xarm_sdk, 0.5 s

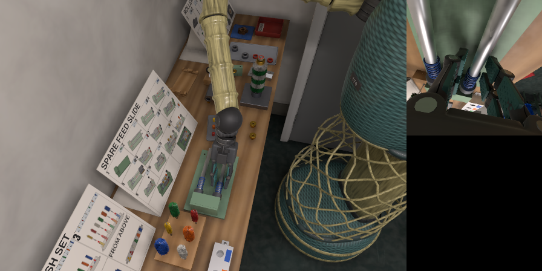R 628 124 46, 18 45 -87, -93 36 -1, 32. Base. Camera 694 617 1021, -2 -58 -82, -99 11 -5
arm.set_servo_cartesian([628.2, 123.6, 46.5, -179.6, 29.0, -111.1])
arm.set_gripper_position(242)
base.move(0.0, 0.0, 0.0)

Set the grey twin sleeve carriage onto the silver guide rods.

arm.set_servo_cartesian([624.9, 94.1, 75.9, -179.4, 26.8, -111.0])
arm.set_gripper_position(537)
